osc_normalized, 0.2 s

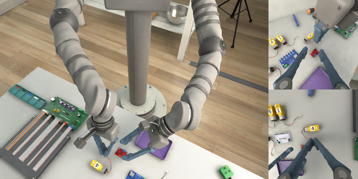R 728 -51 41, 22 -3 -98, -36 -93 -5, 0. L 717 27 55, 25 -71 -65, -96 -28 -7, 45. Camera 957 89 724, -61 -8 -79, -11 99 -1

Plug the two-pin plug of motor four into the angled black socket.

[-0.004, 0.016, -0.033, -0.033, 0.016, 0.360, 1.00, 0.005, -0.041, -0.012, 0.003, 0.044, -0.127, 0.27]
